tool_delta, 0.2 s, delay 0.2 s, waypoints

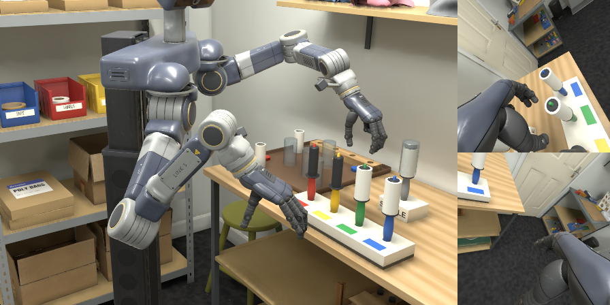R 94 515 976, 0 100 0, 98 0 -19, 96, tips 15 -12 123, 21 106 124, 4 106 125, -13 107 122, -28 104 102. L 366 465 1351, 1 100 1, -73 0 69, 57, tips 15 -11 124, 24 -83 126, 6 -83 125, -10 -41 63, -22 -40 57. Base. Camera 731, 0 34 94, 100 -1 0

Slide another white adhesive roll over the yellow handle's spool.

R501500500500500500500 L434577510499502499501t499500500i500500500m500500500r500500503l500500501 B500500500
